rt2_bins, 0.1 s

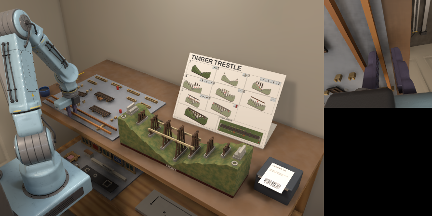R 366 207 34, 1 1 -100, -100 0 -1, 19. Base. Camera -320 -878 851, 64 53 -55, 63 -78 -2

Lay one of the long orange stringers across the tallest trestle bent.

0 128 128 128 128 128 128 255 128 128 128
